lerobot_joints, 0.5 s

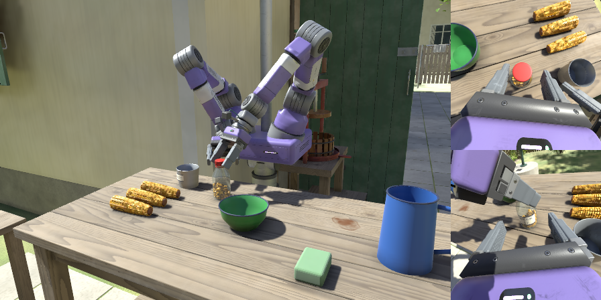R joints -8 52 8 146 0 -81 152, 427 16 903, 85 40 -34, 42 -91 0, 88. L joints 8 33 21 126 -136 20 -76, 501 50 922, 59 -30 -75, -47 -88 -2, 66. Torso joints 195. Camera 1402 572 1252, -84 -47 -27, -48 88 -4
{"right_j1.pos": -8.4, "right_j2.pos": 52.4, "right_j3.pos": 7.9, "right_j4.pos": 146.3, "right_j5.pos": -0.3, "right_j6.pos": -80.9, "right_j7.pos": 152.2, "right_grip.pos": 94, "left_j1.pos": 7.9, "left_j2.pos": 33.1, "left_j3.pos": 20.9, "left_j4.pos": 126.1, "left_j5.pos": -135.9, "left_j6.pos": 19.6, "left_j7.pos": -76.2, "left_grip.pos": 70, "t1.pos": 194.9}

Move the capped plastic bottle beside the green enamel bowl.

{"right_j1.pos": -8.4, "right_j2.pos": 52.4, "right_j3.pos": 7.9, "right_j4.pos": 146.3, "right_j5.pos": -0.3, "right_j6.pos": -80.9, "right_j7.pos": 152.2, "right_grip.pos": 94, "left_j1.pos": 7.6, "left_j2.pos": 33.1, "left_j3.pos": 19.8, "left_j4.pos": 124.8, "left_j5.pos": -135.2, "left_j6.pos": 18.3, "left_j7.pos": -77.3, "left_grip.pos": 61, "t1.pos": 194.9}
